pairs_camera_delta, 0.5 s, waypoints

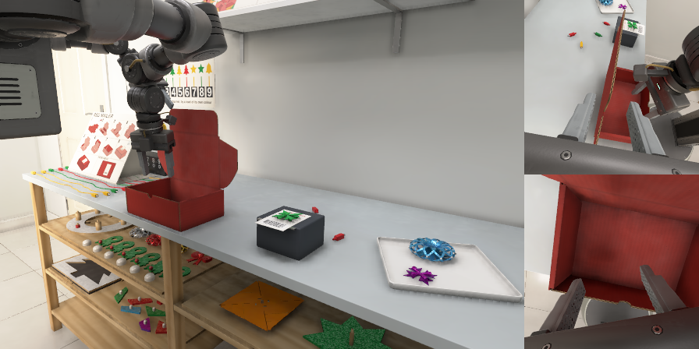R -300 -8 998, 4 92 39, 97 6 -23, 69. L -312 -222 1098, 60 74 -32, -62 17 -77, 40. Base. Camera 1149, 1 -97 -22

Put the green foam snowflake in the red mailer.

R: position x=+158 y=+4 z=-107 rotation rx=-1.1 ry=+8.3 rz=+2.5 grip=+6 | L: position x=+2 y=+0 z=+0 rotation rx=+0.1 ry=+0.0 rz=+0.0
